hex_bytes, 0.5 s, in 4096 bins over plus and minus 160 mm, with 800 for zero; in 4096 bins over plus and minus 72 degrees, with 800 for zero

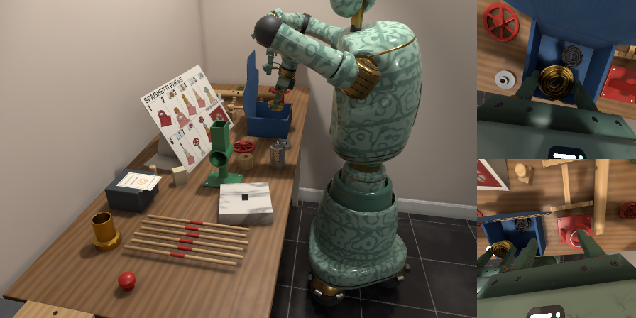R 124 445 1557, -13 99 1, 10 0 100, 77. L 137 531 1363, -29 96 6, 21 0 98, 64. Base. Camera 659, -2 50 86, 100 3 0

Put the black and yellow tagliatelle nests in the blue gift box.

AA0D377497EE7B184F4BE6CD80FBEA8008008006D4800800800
